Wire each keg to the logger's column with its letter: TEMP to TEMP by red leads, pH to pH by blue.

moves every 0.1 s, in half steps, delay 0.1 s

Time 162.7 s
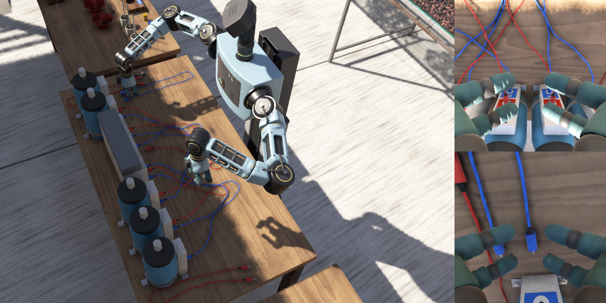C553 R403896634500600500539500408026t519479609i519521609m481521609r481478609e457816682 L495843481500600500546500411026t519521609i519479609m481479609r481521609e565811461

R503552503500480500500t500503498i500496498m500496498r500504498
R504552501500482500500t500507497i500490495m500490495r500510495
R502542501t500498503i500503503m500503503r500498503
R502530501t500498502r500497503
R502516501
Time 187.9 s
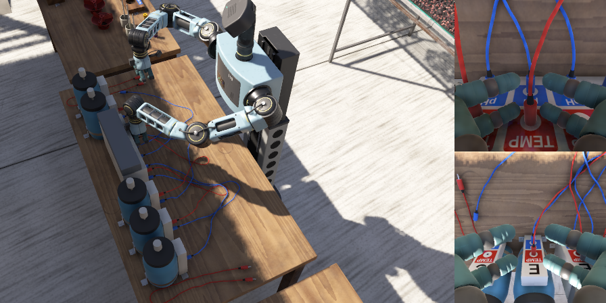C553 R428843609500600500546500411026t519479609i519521609m481521609r481479609e452810679 L426882552498600499545500411026t519522609i519479609m481479609r481521609e495826517

L534442511i500499500m500499500r500501500
L564438495500508500500i500501500
L588450472501518498500t500499500r500499500
L603474437501534498500
L605492410501550498500
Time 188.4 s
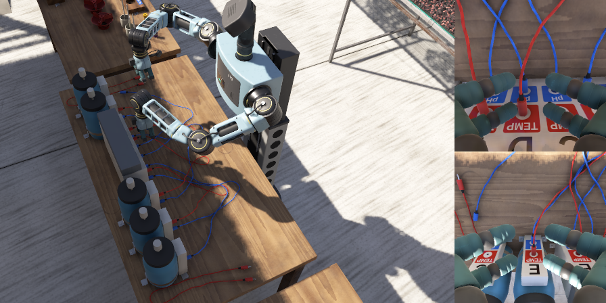C553 R428843610500600500546500411026t519479609i519521609m481521609r481479609e452810679 L437872550497600499538500407026t519521609i519479609m481479609r481521609e500829505

L602504391499564497500
L598508383499574497500
L595510380499582497500
L595512380500588496500
L594512378500592496500
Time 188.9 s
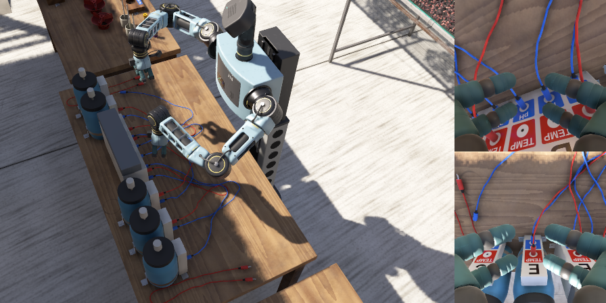C553 R428843609500600500546500411026t519479609i519521609m481521609r481479609e452810679 L456873527497600500489500401025t519521609i519479609m481479609r481521609e518830481

L594512378499596497500
L592512377499600497500
L592512377499602497500
L592512377499604497500
L591512379498606499500
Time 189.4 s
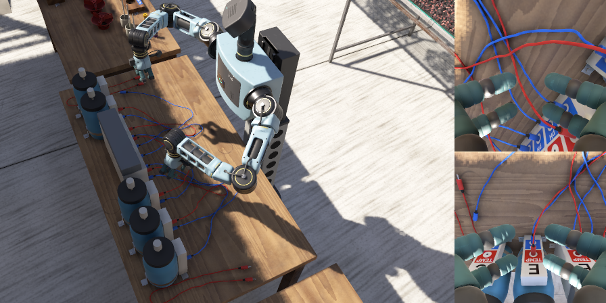C553 R428843609500600500546500411026t519479609i519521609m481521609r481479609e452810679 L474876502499600501428500430025t519521609i519479609m481479609r481521609e542824466

L591512379498608499500
L591512381498608499500
L591512381498606499500
L589510380498606499500
L590510378498604499500
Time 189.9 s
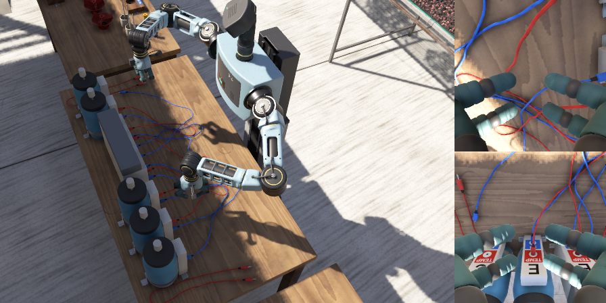C553 R428843609500600500546500411026t519479609i519521609m481521609r481479609e452810679 L491879478500600501400500497025t519521609i519479609m481479609r481521609e566814462

L589510380498604499500
L589510380497600501500
L589512380497598501500
L591510381497594501500
L591510381498590499500
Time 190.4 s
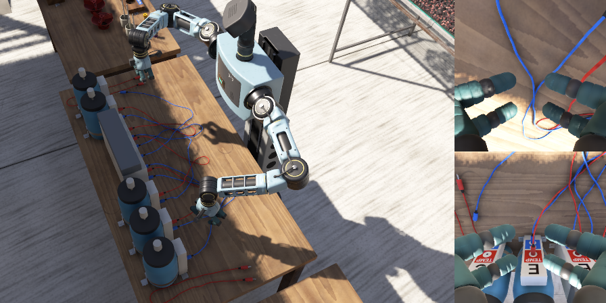C553 R428843609500600500546500411026t519479609i519521609m481521609r481479609e452810679 L509881453500600501421499561025t519521609i519479609m481479609r481521609e581805465

L591510381498584499500
L589512380497578501500
L588514382497570501500
L587516384497558501500
L583526390498540499500
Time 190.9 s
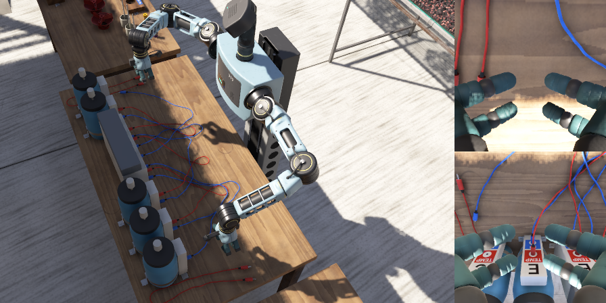C553 R428843609500600500546500411026t519479609i519521609m481521609r481479609e452810679 L526884429499600501462499593025t519521609i519479609m481479609r481521609e587801466

L575540405
L551558434
R501500503 L528566466
L509552488
hold
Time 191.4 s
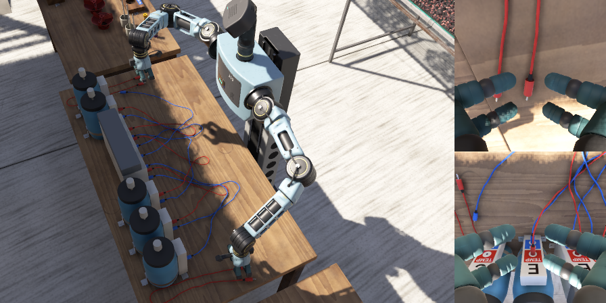C553 R428843609500600500546500411026t519479609i519521609m481521609r481479609e452810679 L536894415500600501471499596025t519521609i519479609m481479609r481521609e583805465

hold
L500500504
hold
hold
L502520505499508502500t500498499i500502499m500502499r500498499
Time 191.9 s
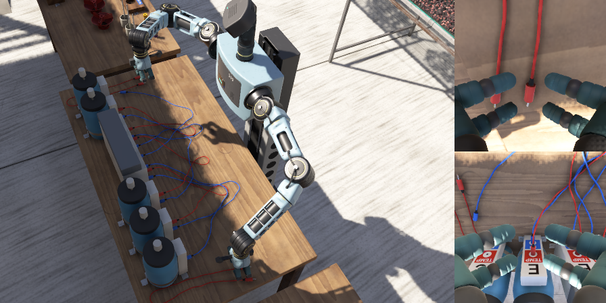C553 R428843609500600500546500411026t519479609i519521609m481521609r481479609e452810679 L536896416500600500471500596025t519521609i519479609m481479609r481521609e583805465

L504540506499516502500t500495497i500508496m500508496r500492496
L504552506500520500500t500498499i500504498m500504498r500496498
L504550506498520499500t500494497i500509495m500509495r500491495
L503540503498514499500t500501502i500497502m500498502r500502502
L503530503
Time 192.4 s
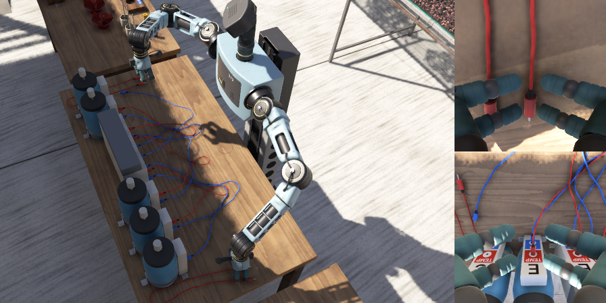C553 R428843609500600500546500411026t519479609i519521609m481521609r481479609e452810679 L536904416500600500482500598013t519516607i519486606m481486605r481514606e580809465

L501518503
Lr500503502
Lt500502501
Lm500499501
Lt500503502m500498502r500503502
Li500498502
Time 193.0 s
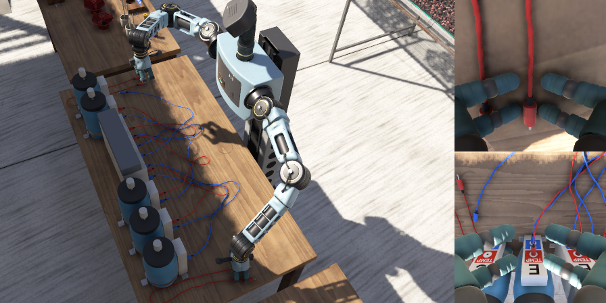C553 R428843609500600500546500411026t519479609i519521609m481521609r481479609e452810679 L536906416500600499483501599019t519518608i519482608m481482608r481517608e580810464

Lt500497501i500504501m500504501r500497501
Lt500496501r500496501
hold
Lt500496501i500504501m500504501r500496501
Lt500496501i500504501m500502501r500496501
Lt500496501i500504501m500499501r500501501
L502506501t500495500i500505500
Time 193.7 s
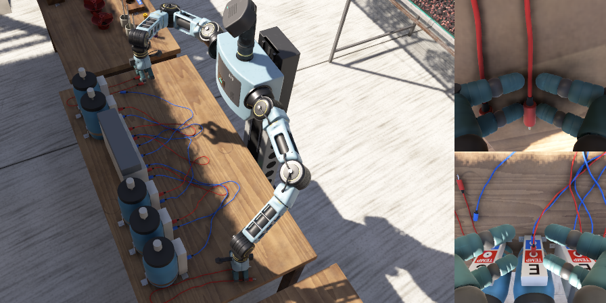C553 R428843609500600500546500411026t519479609i519521609m481521609r481479609e452810679 L536906416500600499483501599007t519511609i519488609m481486609r481513609e580810464

Lt500495500i500505500
Lt500496501i500505501
Lt500496501
Lt500499500i500501500
Lt500495496i500508494m500509495r500491495
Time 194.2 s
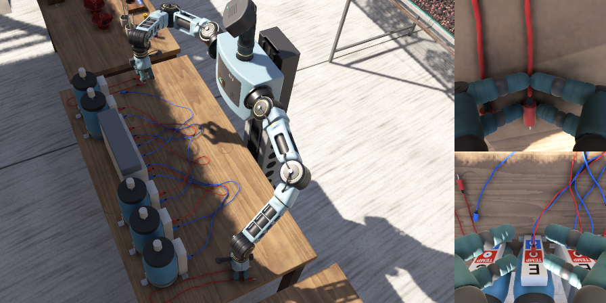C553 R428843610500600500546500411026t519479609i519521609m481521609r481479609e452810679 L536906416500600499483501599000t519506609i519492609m481485609r481514609e580810464

Lt500490491i500516486m500517487r500483487
Lt500486487i500520480m500521481r500479481
L499494504500496500500m500519483r500481483
L491478507500488500500t500488489i500518482
L483462511500468500500i500518483
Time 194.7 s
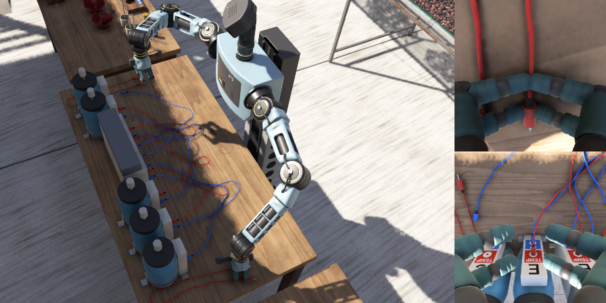C553 R428843609500600500546500411026t519479609i519521609m481521609r481479609e452810679 L536906417500600499482501598000t519505607i519494607m481488607r481511607e580809464

L478456513500442500500
L475458516502414501500
L472462517502394501500
L469464518502380501500
L469468518503374499500
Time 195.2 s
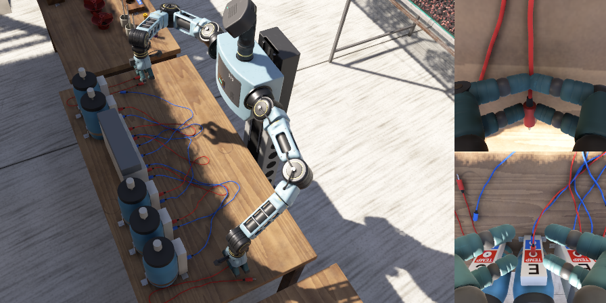C553 R428843609500600500546500411026t519479609i519521609m481521609r481479609e452810679 L531898419500600500438500578000t519505607i519494607m481488607r481511607e581807465

L470470516503372499500
L470472516503372499500
L470474516502372501500
L470474516502372501500
L470476516502372501500
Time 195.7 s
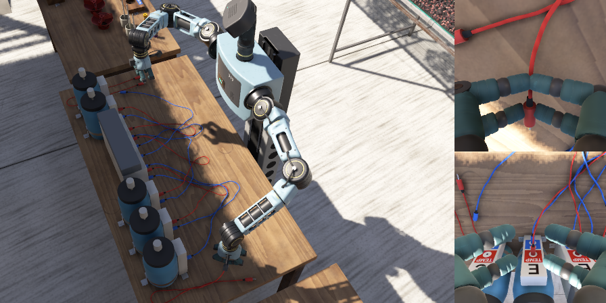C553 R428843609500600500546500411026t519479609i519521609m481521609r481479609e452810679 L525893422500600501400500502000t519505607i519495607m481488607r481511607e581807464

L472476517502374501500
L470478516502374501500
L470478516502372501500
L468478516502372501500
L466478515502372501500
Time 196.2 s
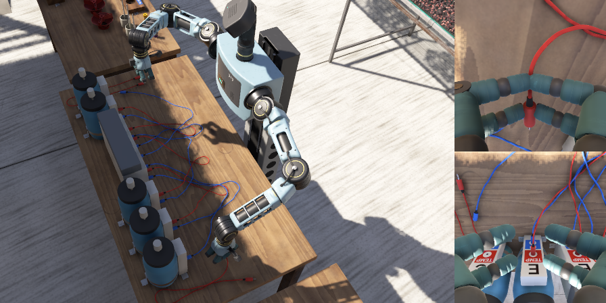C553 R428843609500600500546500411026t519479609i519521609m481521609r481479609e452810679 L519888425498600501435500424000t519505607i519495607m481488607r481511607e580807464

L464478516502372501500e488498493
L461478517501372503500
L459476517499380502500
L460480515500394500500
L457484511500418500500
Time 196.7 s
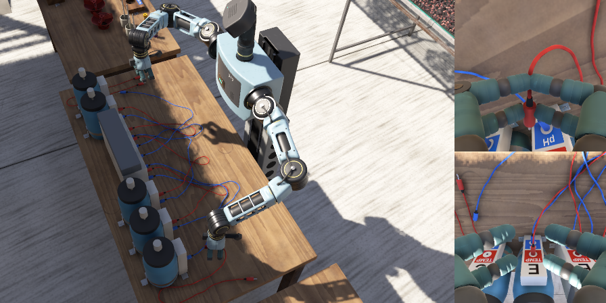C553 R428843609500600500546500411026t519479609i519521609m481521609r481479609e452810679 L511884428497600499516500401000t519505607i519495607m481488607r481511607e577807463

L452488507500446500500
L457492505
L471496504
L488498504499496502500
L497498503
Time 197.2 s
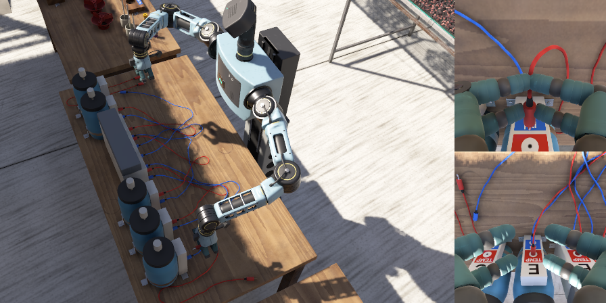C553 R428843609500600500546500411026t519479609i519521609m481521609r481479609e452810679 L503882429497600498545500411000t519505607i519495607m481488607r481511607e572809462

hold
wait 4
L501498503
hold
hold
L484498492
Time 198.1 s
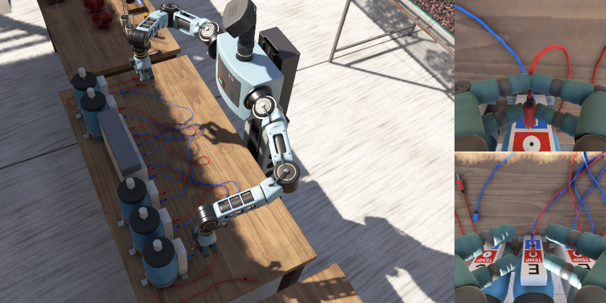C553 R428843609500600500546500411026t519479609i519521609m481521609r481479609e452810679 L503882429497600498546500411000t519505607i519495607m481488607r481511607e572809462

L470496484501500498500
L463496479
L466496483
L473496486
L478496490
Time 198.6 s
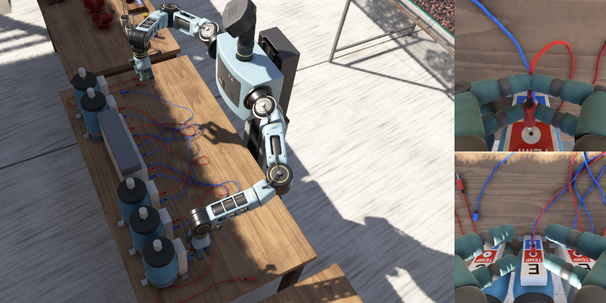C553 R428843609500600500546500411026t519479609i519521609m481521609r481479609e452810679 L496882426498600499546500411000t519505607i519495607m481488607r481511607e565812462

L482498491
L479498492
L474498490
L471498487
L474498490
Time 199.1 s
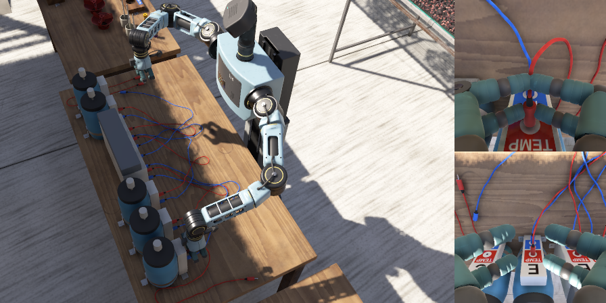C553 R429843609500600500546500411026t519479609i519521609m481521609r481479609e452810679 L493882424497600499546500411000t519505607i519495607m481488607r481511607e560814462

hold
L494498500
L502498505
L504498506
hold
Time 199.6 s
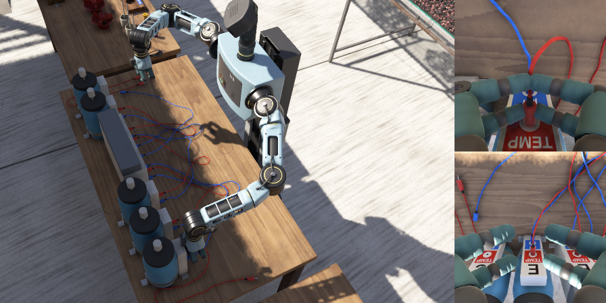C553 R429843609500600500546500411026t519479609i519521609m481521609r481479609e452810678 L493882424497600498546500411000t519505607i519495607m481488607r481511607e559814462

L502498507
hold
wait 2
L497498503t500491492i500515486m500517486r500483486
Lt500500497i500504494m500508494r500493494
Lt500512501i500490500m500495500r500505500
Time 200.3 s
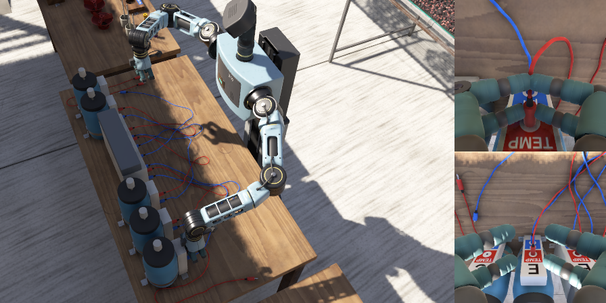C553 R428843609500600500546500411026t519479609i519521609m481521609r481479609e452810679 L493882424497600499546500411000t519505607i519495607m481488607r481511607e560814461

Lt500516502i500484502m500491502r500510502
Lt500516503i500483503m500490502r500510502
L503494503t500509502i500486502m500492502r500509502
L512472507500504500500t500503501i500495501m500497501r500503501
L521452512500514500500t500499500
